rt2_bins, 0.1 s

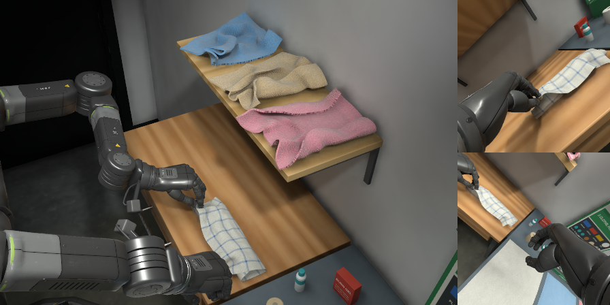R 384 -395 968, 0 0 -100, 98 18 0, 20, tips 15 29 124, 24 64 125, 6 65 125, -10 40 66, -21 39 60. L 505 -78 834, 40 -10 -91, -88 23 -41, 0, tips 15 -41 125, 24 -52 126, 4 -48 126, -10 -43 56, -22 -42 51. Base. Camera 207 -861 1771, 32 66 -68, 89 -45 -1

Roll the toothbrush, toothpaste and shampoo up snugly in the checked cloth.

0 128 128 128 128 128 128 201 128 128 128 128 128 128 128 128 128 128 128 128 128 128 128 126 129 126 126 119 131 255 128 128 128 128 128 128 128 128 128 128 128 128 128 128 128 128 128 128
